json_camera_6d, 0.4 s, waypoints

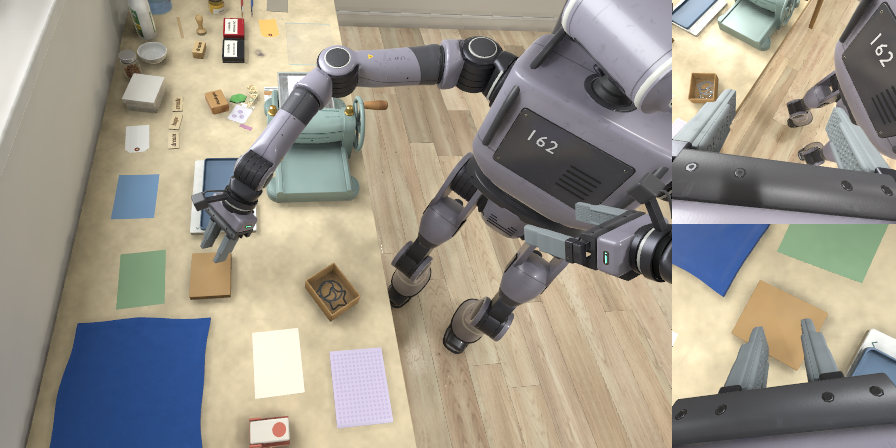R -261 55 920, -49 75 44, -69 -64 33, 36. L 332 0 637, -40 -24 89, 89 -33 31, 94. Camera 911, 10 -52 -85
{"right": {"position": [-0.261, 0.055, 0.920], "rotation": [-0.533, 0.139, -0.834, -0.690, -0.642, 0.334], "gripper": 0.036}, "left": {"position": [0.332, 0.000, 0.637], "rotation": [-0.218, -0.913, -0.345, 0.891, -0.331, 0.311], "gripper": 0.094}}

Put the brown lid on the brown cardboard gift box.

{"right": {"position": [-0.262, 0.068, 0.910], "rotation": [-0.453, 0.209, -0.866, -0.781, -0.561, 0.274], "gripper": 0.036}, "left": {"position": [0.332, 0.000, 0.637], "rotation": [-0.218, -0.913, -0.346, 0.891, -0.331, 0.311], "gripper": 0.094}}
